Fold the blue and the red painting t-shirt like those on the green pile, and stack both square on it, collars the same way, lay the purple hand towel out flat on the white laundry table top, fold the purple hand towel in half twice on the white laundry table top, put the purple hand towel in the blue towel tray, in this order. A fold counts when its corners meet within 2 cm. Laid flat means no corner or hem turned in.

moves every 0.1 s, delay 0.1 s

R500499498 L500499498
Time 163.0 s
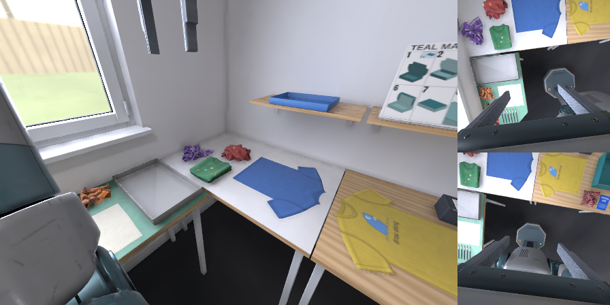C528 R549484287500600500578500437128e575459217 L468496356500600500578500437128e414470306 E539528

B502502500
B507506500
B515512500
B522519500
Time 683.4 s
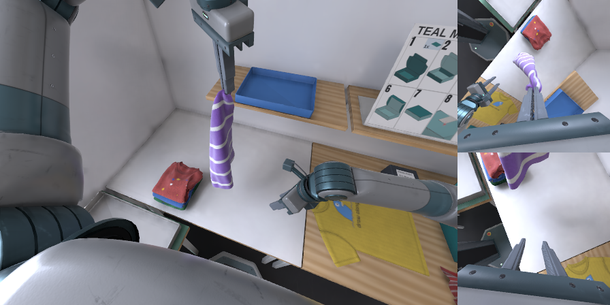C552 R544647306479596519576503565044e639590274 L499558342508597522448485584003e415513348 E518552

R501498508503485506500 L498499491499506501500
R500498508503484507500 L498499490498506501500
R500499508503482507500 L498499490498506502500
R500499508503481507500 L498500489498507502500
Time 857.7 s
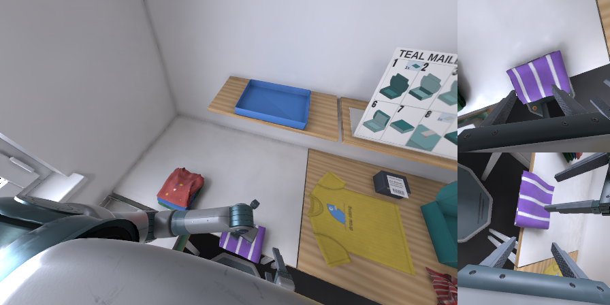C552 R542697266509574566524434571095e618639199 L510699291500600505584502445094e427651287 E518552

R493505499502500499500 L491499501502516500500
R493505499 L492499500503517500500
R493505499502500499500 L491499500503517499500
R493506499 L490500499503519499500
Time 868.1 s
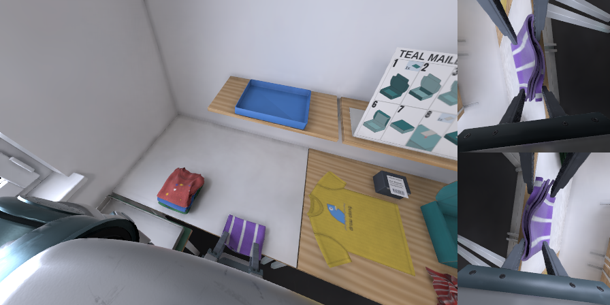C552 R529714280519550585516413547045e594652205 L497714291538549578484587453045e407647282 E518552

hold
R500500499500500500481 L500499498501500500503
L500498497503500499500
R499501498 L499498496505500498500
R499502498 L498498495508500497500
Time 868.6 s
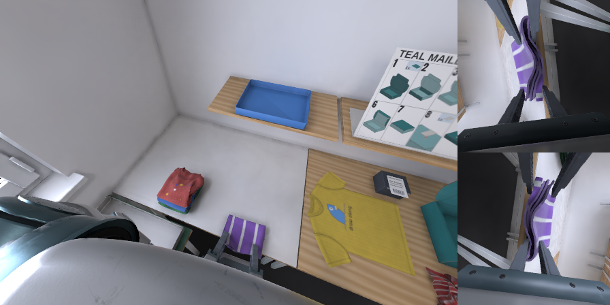C552 R529714280519550585516413547027e594652204 L497714291538548579485588454048e407648281 E518552

R499502498 L498497493510500497500e507505491
R499503498 L498496492512500496500
R499503497 L498495491514500495500
R499504497500499500490 L497495491515500495500
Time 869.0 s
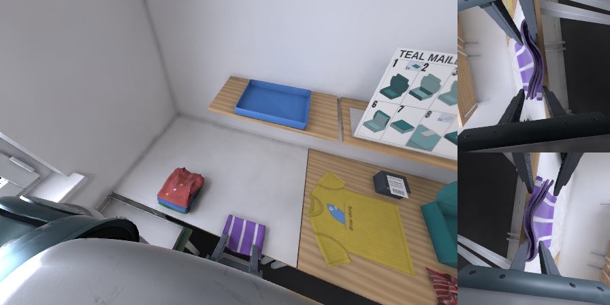C552 R529715279519550585516413547027e594652204 L496713289540537584488593465048e409649278 E518552

R499503497500499500490 L497496491515500495500
R499503497500499500491 L497497491514500495500
R500503498500500500500 L498498492512500496500
R500503498500500500494 L498499494510500497500
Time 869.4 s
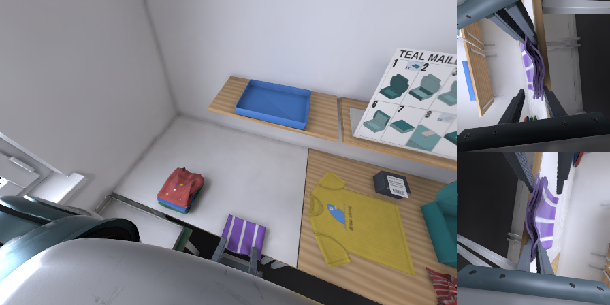C552 R529717278518550585516413547012e593652204 L495712286542519589494598481048e413652272 E518552

R499502498500500500494 L498500495508500497500
R499502498500500500494 L498500496506500498500
hold
hold
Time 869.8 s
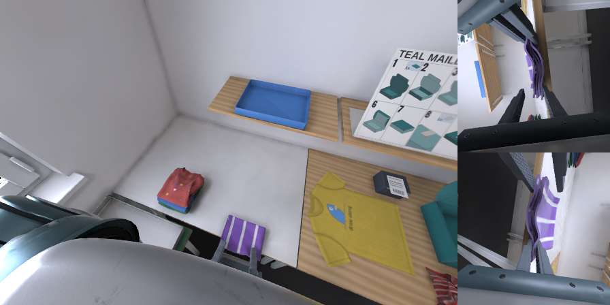C552 R528717278518549585516413547011e593652204 L495712284542510590497600491048e416653268 E518552

hold
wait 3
L500499500501500500500e497500494
L500499501e495500492
L501499502502500499500e495500490
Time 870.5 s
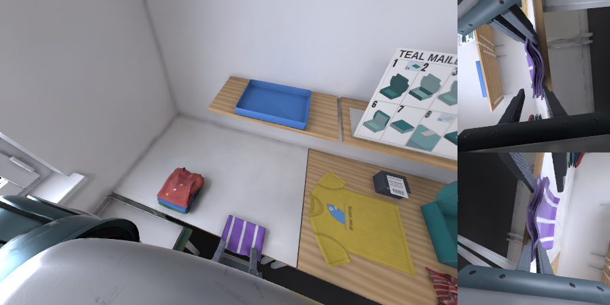C552 R528717278518549585516413547011e593652204 L495712284542509590497600492048e416654267 E518552

L501499502502500499500e497500492
L502499504502500499500e500501495
L502500505502500499497
L502501506501500500500
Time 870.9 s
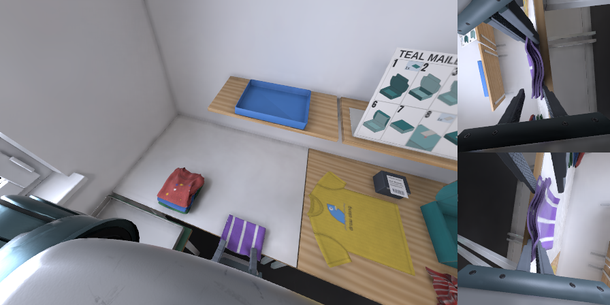C552 R528717278518549585516413547011e593652204 L495712286542506590498600494048e415654265 E518552

L502501507
L502501506
L502501505499500500500
hold
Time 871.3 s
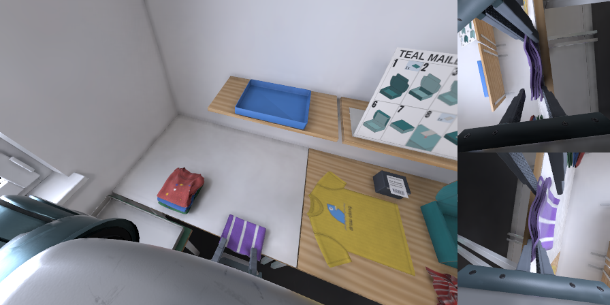C552 R528717278518549585516413547011e593652204 L496712288542506590498600494045e416654265 E518552

hold
hold
hold
L500500501498500501495
L500500502494500502500
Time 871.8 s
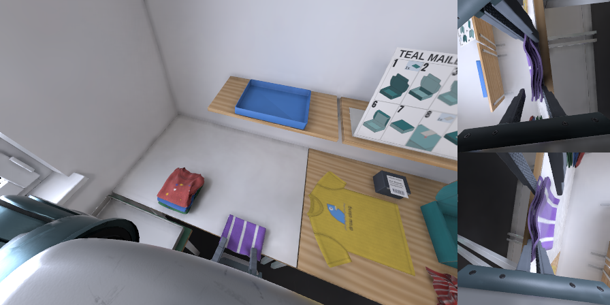C552 R528717278518549585516413547011e593652204 L496712288542507590498600493045e416654266 E518552

L500500503490500504500
L501500503486500505500
L501502502482500507500
L501503501479500507490
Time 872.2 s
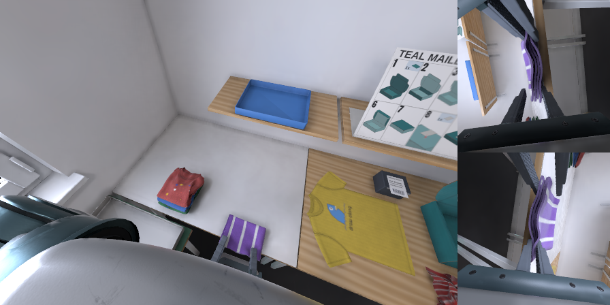C552 R528717278518549585516413547011e593652204 L496713289541520589493598481040e412652268 E518552

L501505501480500507500e483490517
L500506500482500506490e488492517
L500508498486500505490e493495512
L499509496489500504490
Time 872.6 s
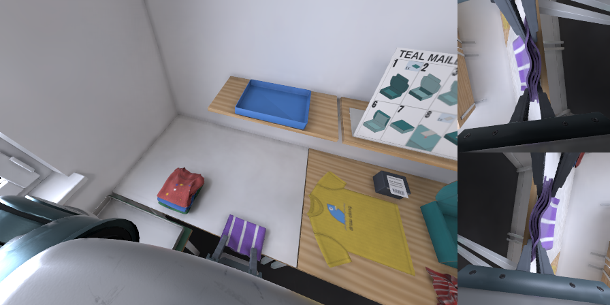C552 R529717278518549585516413547011e593652204 L496715290539542582486590460020e406649273 E518552

L499507496493500502490
L500504497497500501494
L500501499499501500494
L500501499500501500495
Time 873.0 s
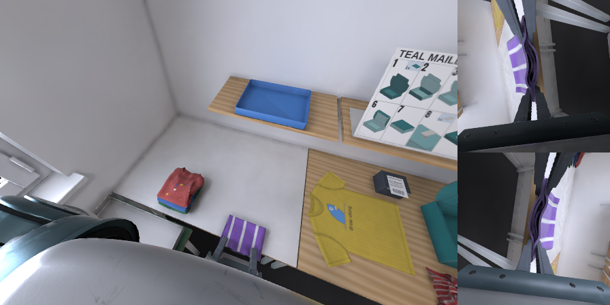C552 R528717278518549585516413547011e593652204 L496717289538549578484587453011e405648275 E518552

L500500499500500500495
L500500499500500501495
hold
hold
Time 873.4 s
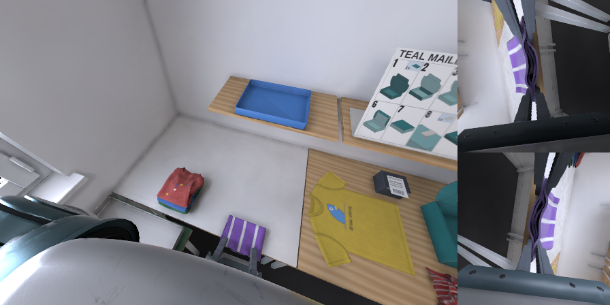C552 R528717278518549585516413547011e593652204 L496717289538549579484587453010e405648275 E518552

hold
L500500499499500500500
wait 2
R500497500498500501500 L500497500498500501500
R500494500496500502500 L500494501496500502500
R501492501494500502500 L501492502494500502500
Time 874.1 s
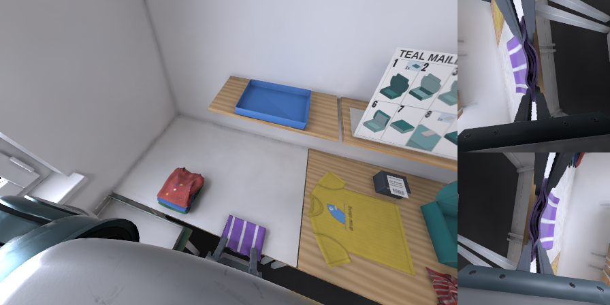C552 R528717278518550585516414548011e593652204 L496716289538550578484586452010e404648275 E518552

R501490502494500502500 L501491502494500502500
R501490503494500502500 L501491503494500502500
R501489503494500502500 L501490503494500502500
R501489503494500502500 L501489504494500502500
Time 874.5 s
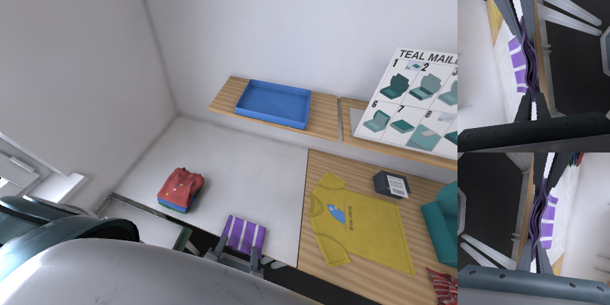C552 R529714279517556581518418554011e596651204 L496714290536556574482582446010e402647277 E518552

R502488503493500503500 L502489504493501503500
R502488503493501503500 L502489504492500503500
R502487504492501503500 L502488504492500503500
R501487505491500503500 L502487505491500503500
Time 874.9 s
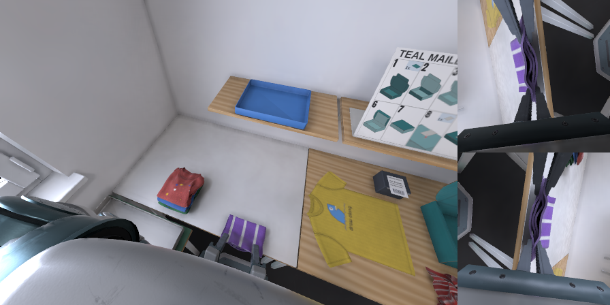C552 R529710280515563576521423560011e598650205 L497710291535563569479577440010e401645280 E518552

R502486506491500503500e508498512 L502486506491500503500
R502485506490500504500 L503485506490500503500
R503484507490500504500 L503484508489500504500e501493520
R504484508488500504500 L503483509489500504500e503492523
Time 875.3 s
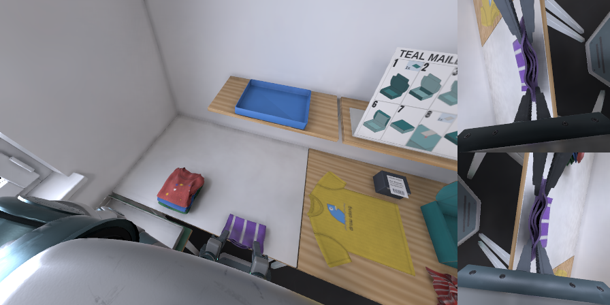C552 R530705282513571569524430568011e601650208 L498705293532571562477570432010e400643285 E518552

R504483511488500504500 L503483510488500504500
R504482512487500504500 L505481512487500504500
R505479515487500504500 L506479514487500505500
R506477518487500504500 L507477518487500505500
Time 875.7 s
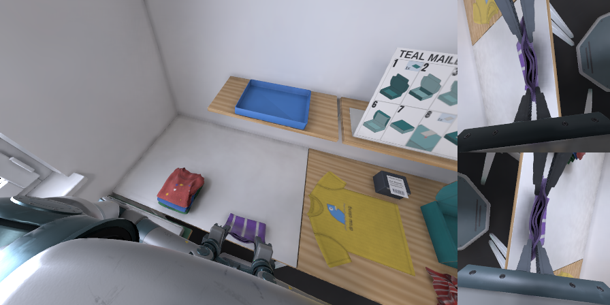C552 R531700286509581559527441576011e603649214 L499700297529581552474559423010e401641292 E518552

R508475523488500504500 L508476522488500504500
R510474528489500504500 L510474529489500504500
R511472534489500504500 L511472534489500504500
R512470537488500504500e506491550 L513469537488500504500
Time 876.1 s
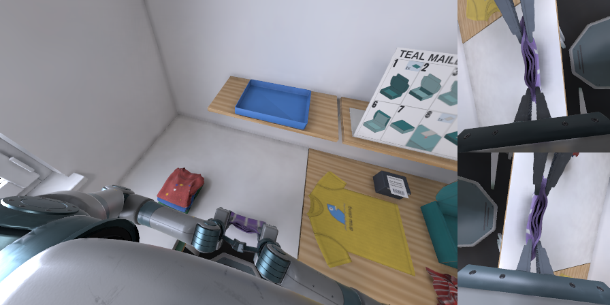C552 R534692294505588547529453584011e605648224 L502692305525588540471547416010e404637302 E518552

R512467539488500504500 L513467539488500504500
R513464540491500503500 L513464540491500503500e518475543
R513461540 L513461540
R513458541 L513458540
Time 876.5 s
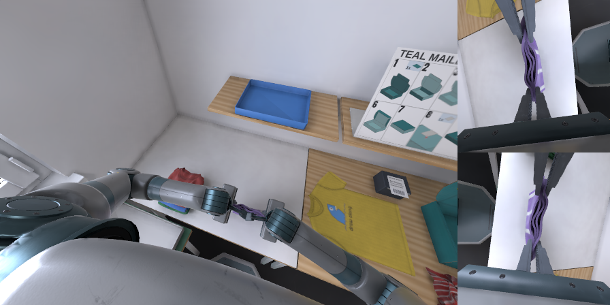C552 R538681307502593537531465588011e606644239 L506681319522593530470535411010e409631315 E518552

R513456541500500500500 L513456541500500500500
R512453541501500500500 L513453541501500500500
R512451539502500499500 L512451540502500500500
R511449536502500499500e512467551 L511448536502500500500
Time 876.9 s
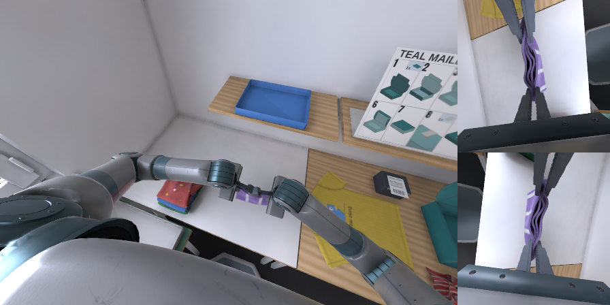C552 R542666321501593537531465588011e607639254 L510666333521593530469535412010e414622327 E518552

R510446532502500499500e522452557 L510446532502500499500
R508442529502500499500e529438562 L509442528502500499500
R508439525502500499500e529430558 L508439525503500499500e513460532
R507437522502500499500e528424554 L507436523503500499500e511443539
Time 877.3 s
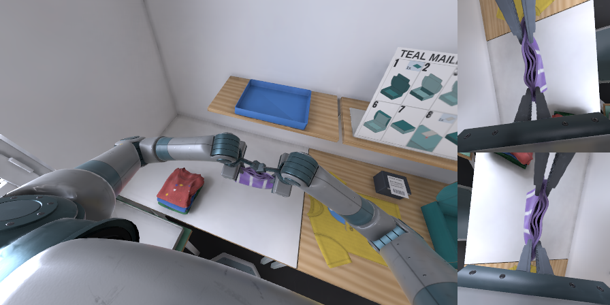C552 R545648333503592540530461587011e612626272 L514648344523592532470538412010e419613336 E518552

R506435520503500499500e526419549 L506435521503500499500e507432540
R505435519e524414543 L505434520503500499500e505426537
R504434518503500499500e522409536 L504434518503500499500e504431530
R504433517504500499500e519406529 L504433517504500499500e501430525
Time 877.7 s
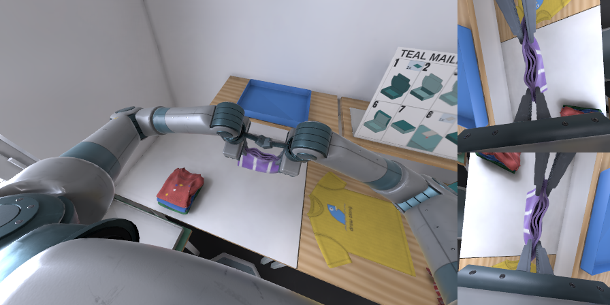C552 R547627340504590543530458586011e620599289 L515627351524590536470542414010e422593348 E518552

R504432516505500499500e516403522 L503433515505500499500e502437518
R503432514506500498500e512402514 L503433514506500498500e499436515
R503433513506500498500e510405508 L503433513506500498500e500439510
R503437513506500498500e504423503 L503437515507500498500e499447507
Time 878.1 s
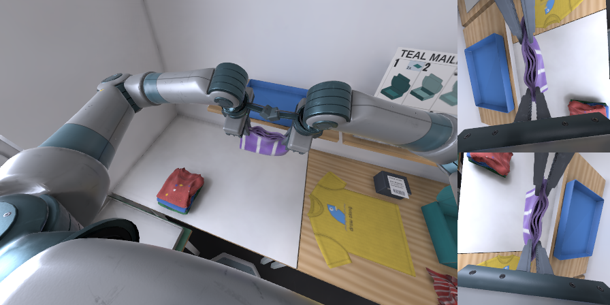C552 R549605345506588548529453583011e625567298 L516605357525588541471547417010e423570355 E518552

R504442515506500498500e501445500 L504442517507501497500e500458503
R505449521508501497500e500465500 L505450522509501497500
R507455528511501496500e498473500 L507455528511501496500
R510460536513500495500e497481500 L510461536512500496500
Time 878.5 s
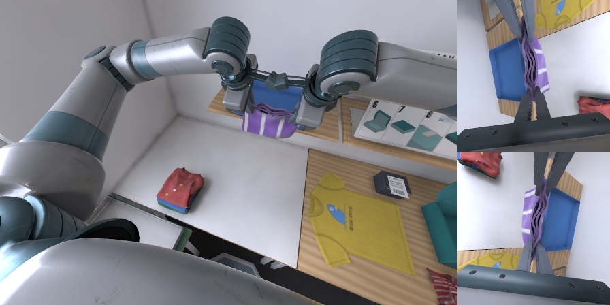C552 R550586352508584554528446580011e626545299 L518586363528584548472554421010e423554357 E518552

R512464542514500495500e499486499 L512465542513500495500
R513471545514500495500 L514472546513500495500
R514479545513500496500 L514480546513501495500
R514488543511500496500 L513488544511501496500
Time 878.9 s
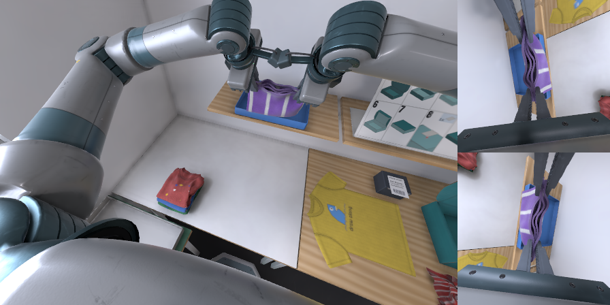C552 R554575366512575565525434571011e625539299 L522575378532575558475566429010e422549357 E518552

R513494541510500497500 L512494541510500496500
R512499539509500497500 L512498539508500497500
R512501538508500497500 L512501537508500497500e505518500
R511502535507500498500e497515504 L512502535507500497500e506518501
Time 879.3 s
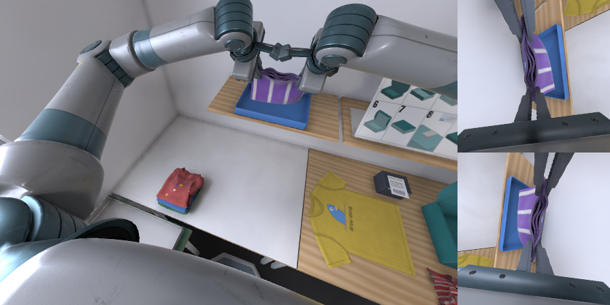C552 R558573380515568572523427564011e625540299 L526573392534568565477573436010e422551357 E518552

R511501533507500498500e497518504 L511502533507500497500
R510503530506500498500e498518503 L509503530506500498500
R510502527506500498500 L509502528506501498500
R509503524506501498500 L508503524505501498500
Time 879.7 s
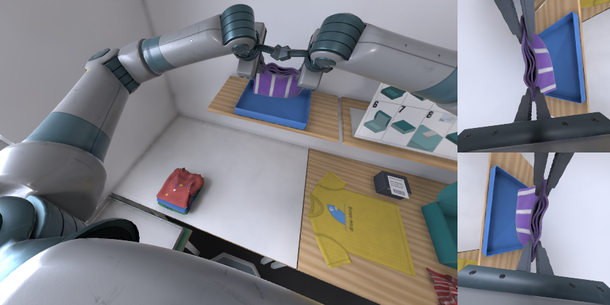C552 R562574392516563576521423560011e624544300 L530574404536563569479578441010e424556357 E518552

R508503521 L508504521505500498500
R506505519504500499500 L507504518
R506507517503500499500 L507506516503500499500
R506509515503500499500 L506508515
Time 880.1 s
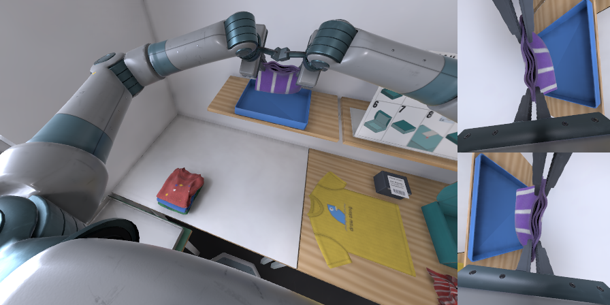C552 R564576399518560578520420556011e623547301 L532576411537559571480580444010e425558357 E518552

R505510513503500499500 L505511514502500499500
R505511512 L504512512502500499500
R504512511 L504512511503500499500
R504512511502500500500 L504512510
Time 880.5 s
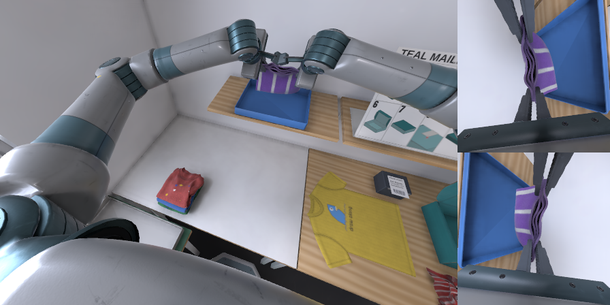C552 R566580404518558580520419555011e622550302 L534580416538558572480581445010e427561357 E518552

R504511510 L504511510
R503508506502500499500 L503508506
hold
hold
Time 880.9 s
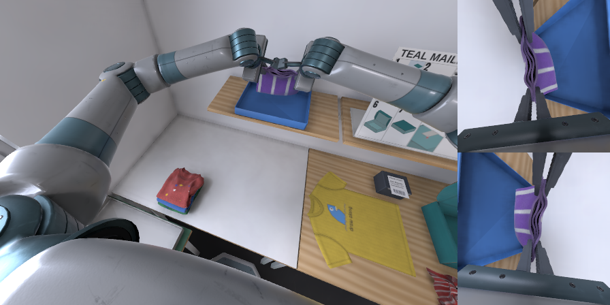C552 R567584408518557580520418554011e622553302 L535584420538557573480582446010e427564357 E518552

hold
R500498498501500500500
hold
L500499499
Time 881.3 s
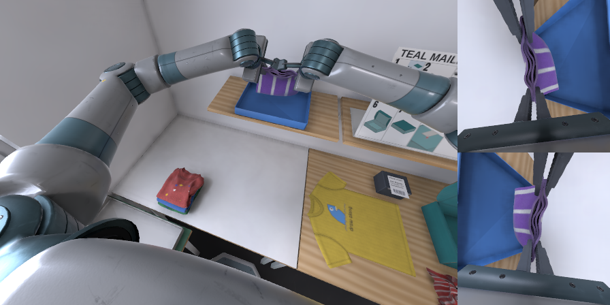C552 R567584408518557580519418553011e622553302 L535584420538557573480582446010e428564357 E518552

hold
R501498498 L500498499
hold
L500497498
hold
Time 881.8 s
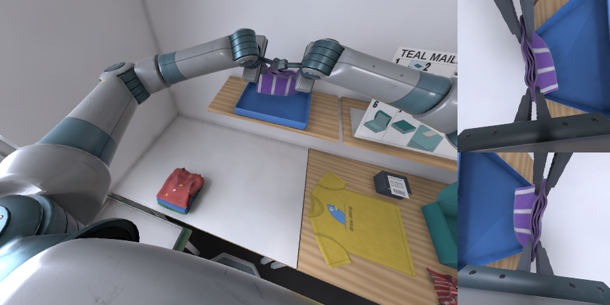C552 R567584408518556580519418553011e622553302 L535584420538557573480582446010e428564357 E518552

hold
hold
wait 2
R500499500 L501499500
R500499501501501500500 L501499502501501500500
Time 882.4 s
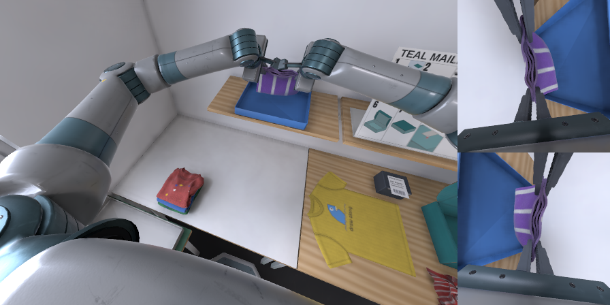C552 R567584408518556580519418553011e622553302 L535584420538557573480582446010e428564357 E518552

R501499502 L502499503
R501498502501502500500 L502499504
R501498502 L502498504501502499500
R501498503501502500500 L502498504
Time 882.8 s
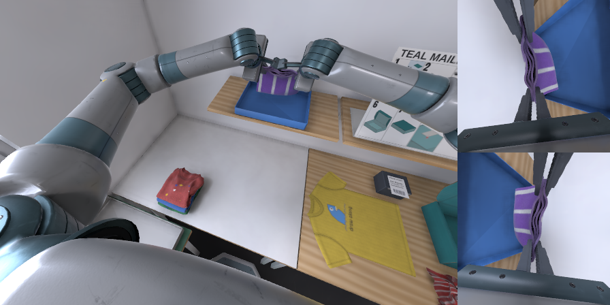C552 R568584409519556580520418553011e621553302 L536584421538557573480582447010e428564357 E518552

R501498503 L501498505
R501499503501502500500 L502499505501502500500
R501499503501502499500 L502499505501502500500
R501499503502502499500 L502499505501502500500
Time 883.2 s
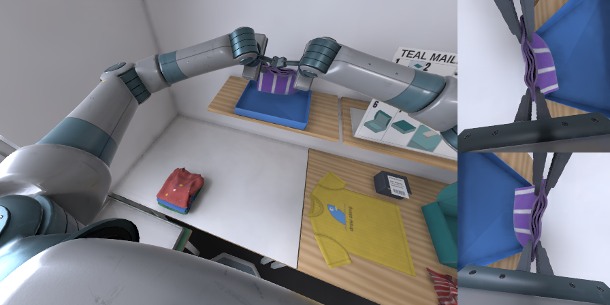C552 R568583410521556580521418553011e620553303 L536584423540556572479582447010e428564357 E518552

R501499504502502500500 L502498506501502500500
R501499504501503500500 L503498507501503499500
R501499504501503500500 L503498507
R501499504501503500500 L503499507502503500500
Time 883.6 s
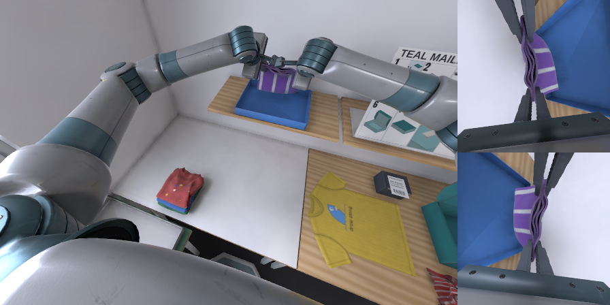C552 R568584412523556580522417551011e619554304 L537584426542556571478583448010e428564357 E518552

R501499505501503500500 L502500507502503500500
R502500505501504500500 L503500507501504500500
R502500505501504500500 L503500507501504500500
R502501504501504500500 L503500507501504500500
